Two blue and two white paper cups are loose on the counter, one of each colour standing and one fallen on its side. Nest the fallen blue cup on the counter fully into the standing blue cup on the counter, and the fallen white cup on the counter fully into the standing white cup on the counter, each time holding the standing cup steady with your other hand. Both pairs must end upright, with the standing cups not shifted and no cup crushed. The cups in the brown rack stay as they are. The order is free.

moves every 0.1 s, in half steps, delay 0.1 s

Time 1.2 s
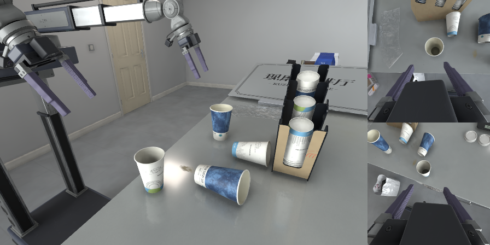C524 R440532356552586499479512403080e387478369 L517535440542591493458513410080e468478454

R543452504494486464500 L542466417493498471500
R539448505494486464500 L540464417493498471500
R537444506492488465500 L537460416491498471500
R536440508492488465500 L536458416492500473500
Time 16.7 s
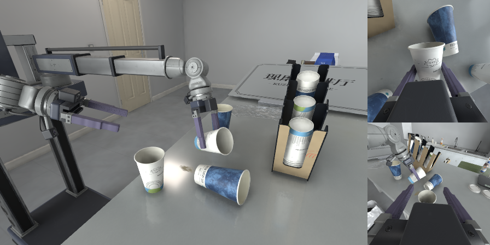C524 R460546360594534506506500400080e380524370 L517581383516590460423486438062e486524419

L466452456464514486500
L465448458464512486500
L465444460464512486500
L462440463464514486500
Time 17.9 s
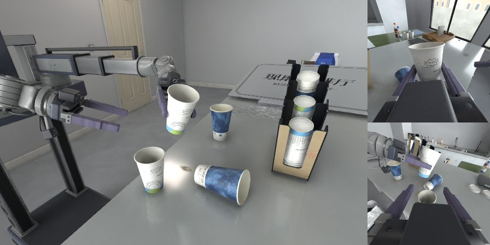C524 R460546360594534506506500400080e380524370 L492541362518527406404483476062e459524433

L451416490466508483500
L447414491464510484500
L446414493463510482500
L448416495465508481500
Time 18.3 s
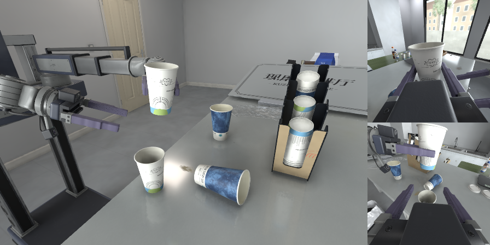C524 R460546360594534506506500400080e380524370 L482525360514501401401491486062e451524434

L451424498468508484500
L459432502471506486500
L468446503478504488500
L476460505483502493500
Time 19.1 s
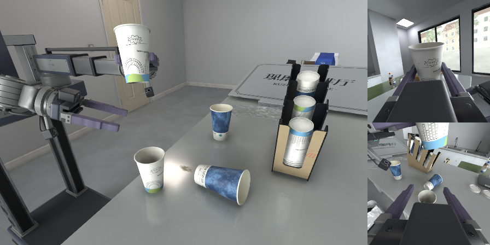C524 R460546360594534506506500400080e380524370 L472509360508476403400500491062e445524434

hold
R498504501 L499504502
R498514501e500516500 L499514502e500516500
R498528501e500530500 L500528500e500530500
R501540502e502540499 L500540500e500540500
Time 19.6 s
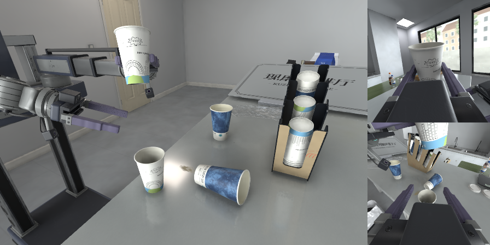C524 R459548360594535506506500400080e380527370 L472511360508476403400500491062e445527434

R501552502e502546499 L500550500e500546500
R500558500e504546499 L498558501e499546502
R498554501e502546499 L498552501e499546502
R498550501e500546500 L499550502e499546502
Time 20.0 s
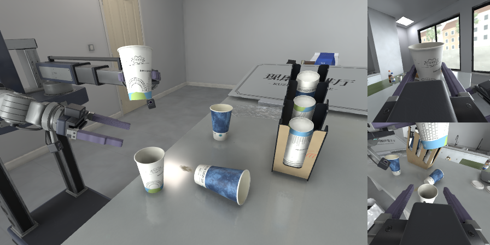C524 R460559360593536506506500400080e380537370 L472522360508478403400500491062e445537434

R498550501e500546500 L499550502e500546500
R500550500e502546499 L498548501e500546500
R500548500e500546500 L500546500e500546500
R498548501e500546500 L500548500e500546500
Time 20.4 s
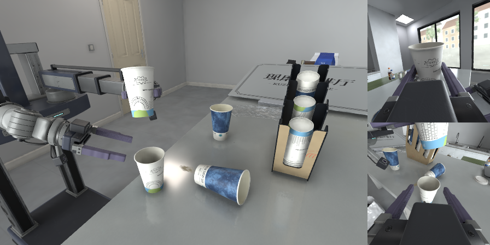C524 R460569360593536506506500400080e380547370 L472532360508478403400500491062e445547434

R498548501e500546500 L498548501e500546500
R498548501e500546500 L498548501e498546501
R500548500e502546499 L498548501e500546500
R500548500e502546499 L500548500e500546500
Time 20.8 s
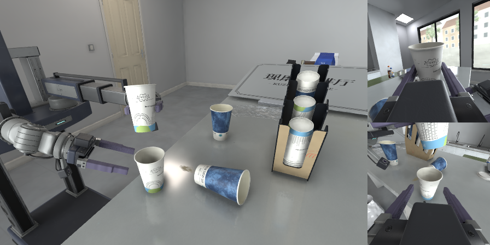C524 R460577360593536506506500400080e380555370 L472541360508478403400500491062e445555434

R501546502e500546500 L500546500e500546500
R499540502e498546501 L498538501e500546500
R498528501e498536501 L498526501e499536498
R498514501e498520499 L498514501e500520500
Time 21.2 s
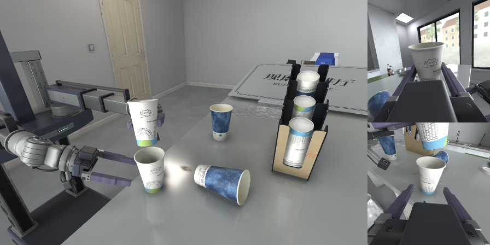C524 R460587360593535506506500400080e380565370 L472550360508477403400500491062e446565434

hold
hold
hold
hold
R516496499
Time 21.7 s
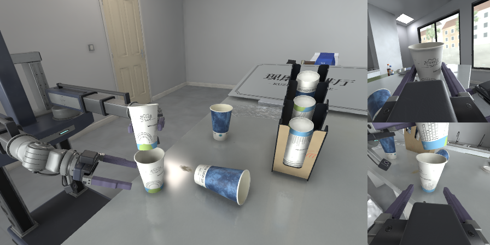C524 R460589360594534506506500400080e380567370 L472552360508476403400500492062e445567434

R535494500499500498500
R555494502 L501496502
R562492505499500498500
R554484505500500494500
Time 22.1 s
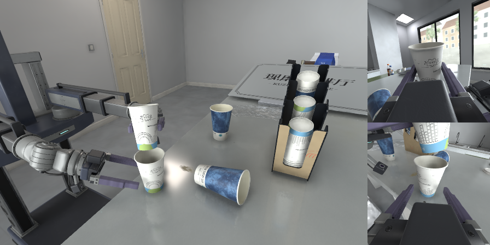C524 R466588360594534506506500400080e386567370 L472552360508476403400500491062e445567434

R536476502501500489500
R520474503501500489500
R513476502501500489500 L498496501500500500500
R511478501502500491500
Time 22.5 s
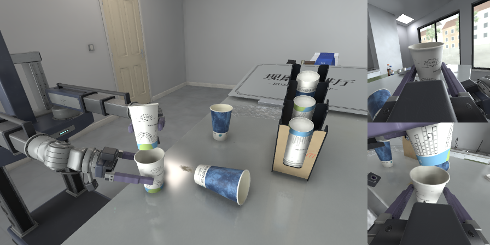C524 R475585361596528506506500400080e393567369 L472552360508476403400500492062e446567434

R509482502500500494500
R504488501501500496500
R501494502499500498500
hold
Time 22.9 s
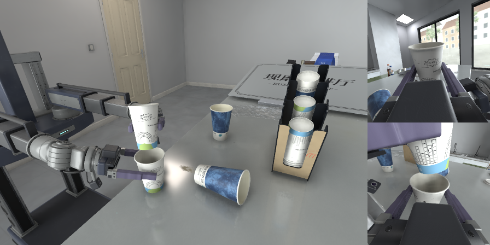C524 R477582361597523506506500400080e394567369 L472552360508476403400500491062e446567434

hold
R498498501500500500497
hold
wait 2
R500496500500500500497
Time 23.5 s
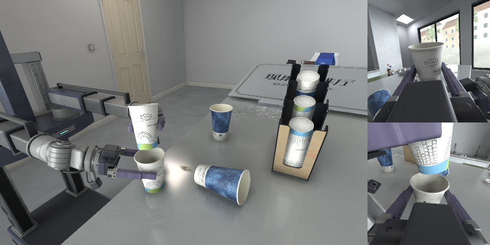C524 R477582361597523506506500400077e394567369 L472552360508476403400500491062e446567434

hold
R498498501500500500497
R498498501
hold
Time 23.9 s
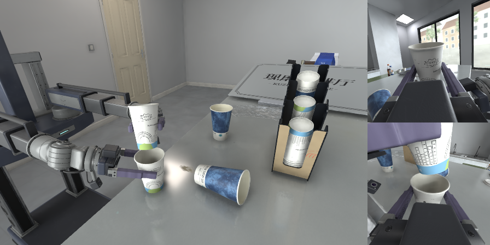C524 R477582361597523506506500400072e394567369 L472552360508476403400500491062e446567434

hold
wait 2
L499510496506500500500
L500524494513500500500
L499536490519500501500
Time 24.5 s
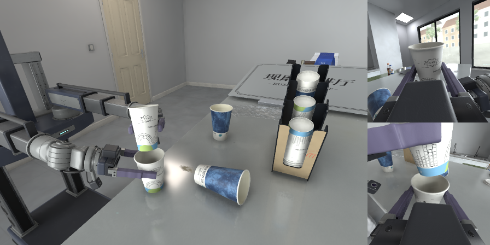C524 R477582361597523506506500400071e394567369 L472554360508478403400500491062e446567434

L501544489521500502500
L499546490521500502500
L500540492520500503500
L500534494517500501500
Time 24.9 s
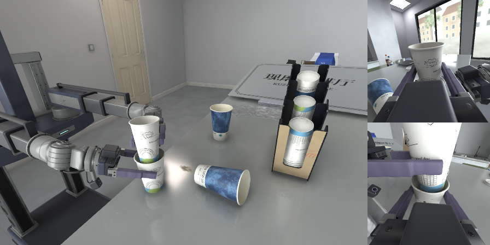C524 R477582361597523506506500400071e394567369 L472564357508494401400500492062e446567433

L501528496515500502500
L499520498511500501500
L498514499508500500500
hold
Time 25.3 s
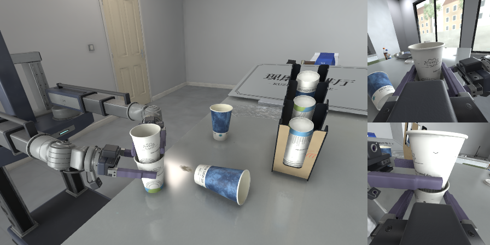C524 R477582361597523506506500400071e394567369 L473568357508502400400500492062e446567432

hold
L501498502
hold
hold
L498498501
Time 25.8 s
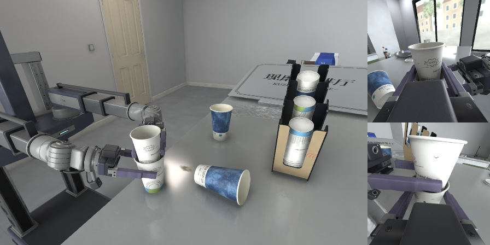C524 R477582361597523506506500400071e394567369 L473569357508503400400500492062e446567432

hold
L498498499
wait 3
R498498501500500500497 L498498501500500500518
R498498501500500500508
hold
hold
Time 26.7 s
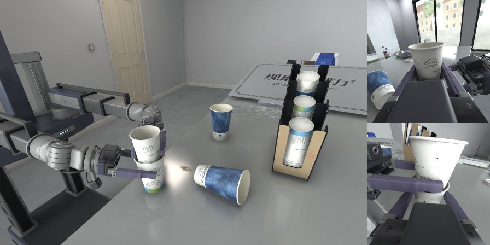C524 R477582361597523506506500400071e394567369 L472569356508503400400500492063e446567432

hold
hold
hold
hold
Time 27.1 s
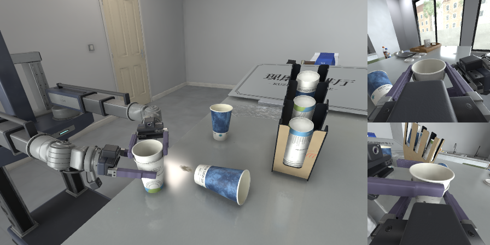C524 R477582361597523506506500400070e394567369 L472569356508503400400500492080e446567432

R500496500500500500508
hold
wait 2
R498498501500500500508
L499496502
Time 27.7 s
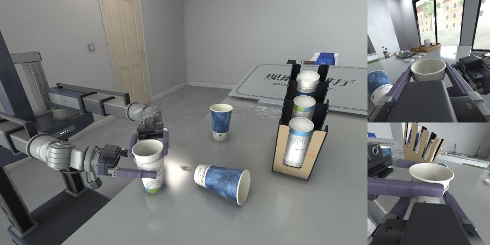C524 R477582361597523506506500400069e394567369 L472569356508503400400500492080e446567432

L498496509
L499498517
L497498524
L496498528
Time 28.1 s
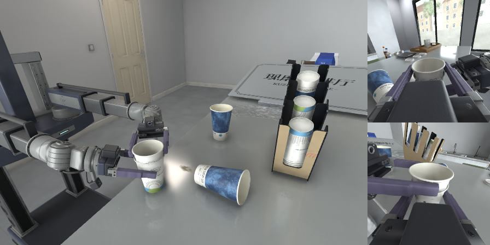C524 R477582361597523506506500400069e394567369 L472569359509503400400500491080e446567433

L496498535
L495498545
L494496558
L493496567
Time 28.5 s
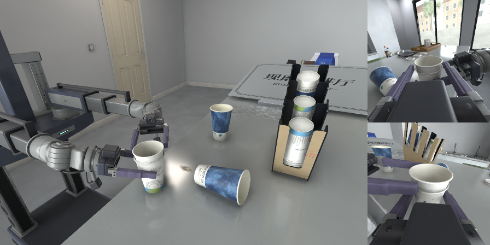C524 R477582361597523506506500400069e394567369 L472569367509503400400500491080e444567440

L494498558
L494498542
L497498520
L498498507
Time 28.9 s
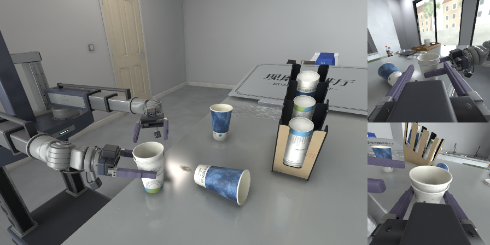C524 R477582361597523506506500400070e394567369 L471569377509503400400500491080e443567450

hold
hold
R501498502500500500510
hold
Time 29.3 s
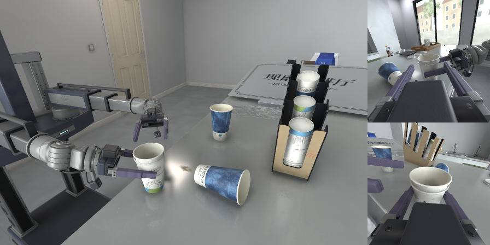C524 R477582361597523506506500400070e394567369 L471569378509503400400500491080e443567451

hold
hold
hold
hold
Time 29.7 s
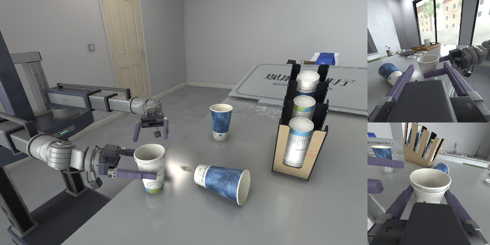C524 R477582361597523506506500400080e394567369 L471569378508503400400500492080e443567451

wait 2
R491506498499500504500
R483518499498500509500
R472526498498500515500
R462530499498500515500
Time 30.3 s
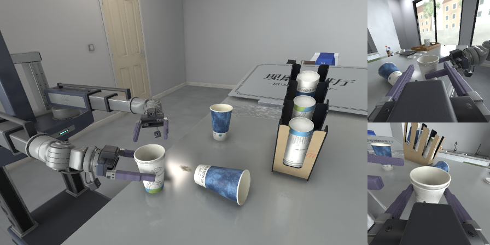C524 R475584361596526506506500400080e393567369 L471569378508503400400500492080e443567451

R439520497499500511500
R422508496
R427500495501500502500
R447498497
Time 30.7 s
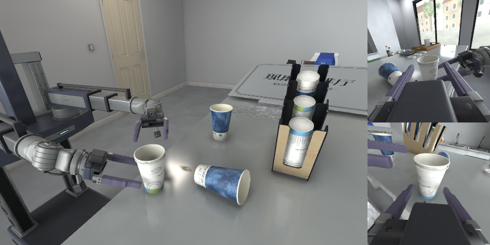C524 R462588360594533506506500400080e380567370 L471569378508503400400500492080e443567451

R472498498
hold
hold
hold
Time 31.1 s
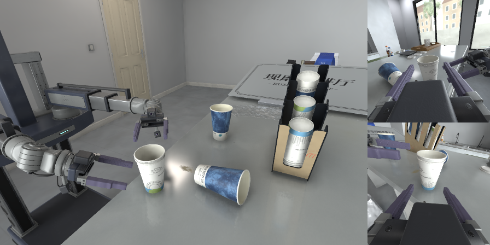C524 R457588360594533506506500400080e377567370 L471569378508503400400500492080e443567451

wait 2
R498494501 L500494500
R498484501e500486500 L500484500e500486500
R498468501e500470500 L498468501e500470500
R500454500e500460500 L498454501e498460501
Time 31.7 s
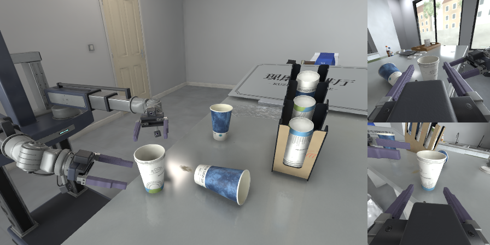C524 R457587360594533506506500400080e377566370 L471568378508503400400500492080e443566451

R500442500e498454501 L498442501e500454500
R500438500e498454501 L500438500e500454500
R498442501e498454501 L500442500e500454500
R498444501e498454501 L500444500e500454500
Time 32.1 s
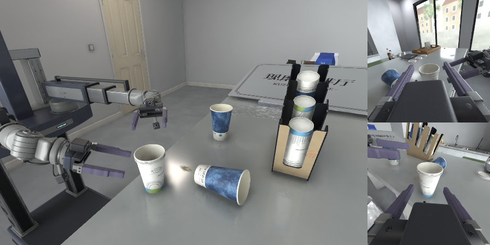C524 R457577360594532506506500400080e377557370 L471558378508502400400500492080e443557451

R498446501e500454500 L498448501e498454501
R501448502e500454500 L498448501e498454501
R501446502e500454500 L498446501e498454501
R500450500e500454500 L501452502e500454500
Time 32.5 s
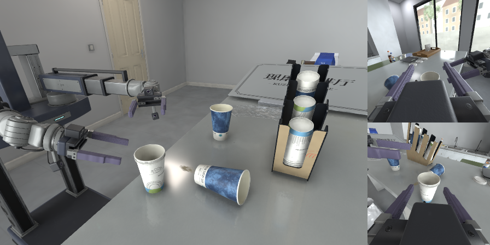C524 R457565360595532506506500400080e377544370 L471546378508501400400500492080e442544451

R498462501e502456499 L501462502e500456500
R498478501e502474499 L498478501e500474500
L498492501
R500500500
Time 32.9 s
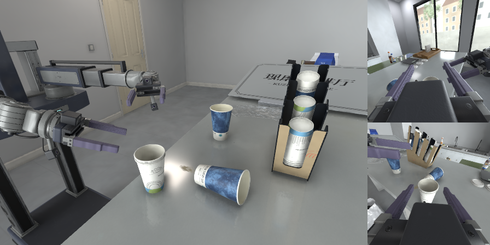C524 R457559360594534506506500400080e377538370 L471540378508503400400500492080e442538451

hold
hold
L514512492506494507500
L531528485512488511500
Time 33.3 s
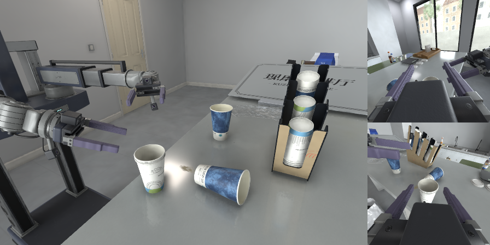C524 R457559360594534506506500400080e377538370 L471541378509504400400500491080e443538450

L546542478517482516500
L553552474521478521500
L557556475523476522500
L560558476525476520500
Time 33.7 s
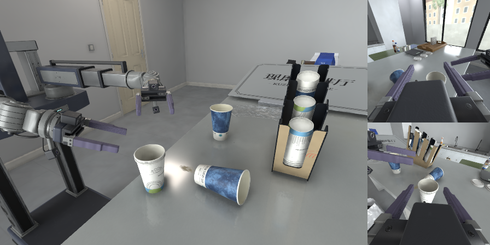C524 R457559360594534506506500400080e377538370 L479549373519516403403491480080e445538445

L558560478525476520500
L559560480525474520500
L559558487525474520500
L557556487524474518500
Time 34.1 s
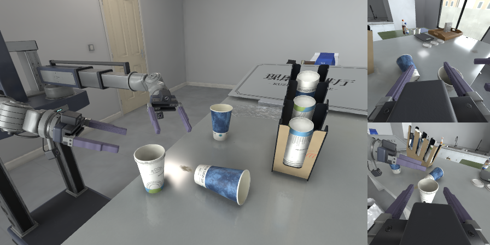C524 R457559360594534506506500400080e377538370 L492561369531536412410482460080e450538436

L555556490524474518500
L552554493524474518500
L546548495522474517500
L539540497519478513500
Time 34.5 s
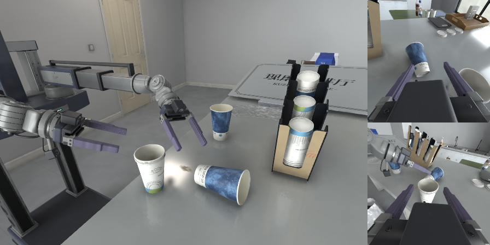C524 R457559360594534506506500400080e377538370 L505574366541557429423479439080e459538422

L529528500516484510500
L521520500512488507500
L511510501507492504500
hold
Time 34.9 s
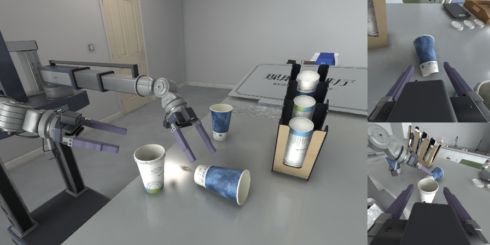C524 R457559360594534506506500400080e377538370 L511580365545566440432481429080e462538417

hold
hold
L505506490505500503500
L514516477510498505500
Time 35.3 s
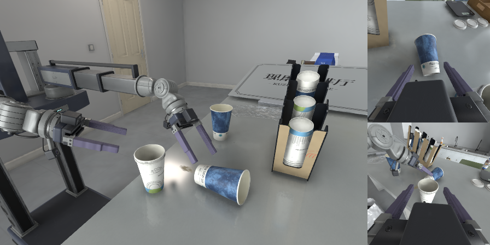C524 R457559360594534506506500400080e377538370 L511581365544568441433482428080e463538415

L521526467517496507500
L525532465521494508500
L524536468524494512500
L521536473527492513500
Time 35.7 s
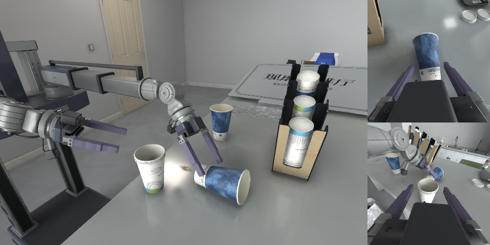C524 R457559360594534506506500400080e377538370 L516586358542576451436487424080e468538406

L518532482526492511500
L511526488522494510500
L507520496519496509500
L505514496515496508500
